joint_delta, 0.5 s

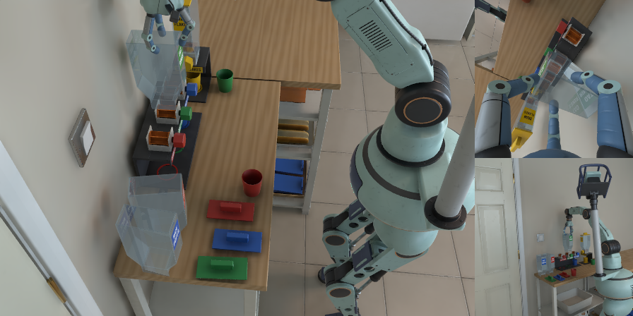R joints 7 31 55 1 89 -7, 582 -65 1210, 1 1 -100, 100 0 1, 57, tips 0 -33 146, 34 20 146, -32 18 146. Torso joints 302. Base. Camera 317 843 1878, 7 -64 -76, -99 -10 -1

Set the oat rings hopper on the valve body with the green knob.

R501474607504405492485t500507498i484495496m515496496 B500500500
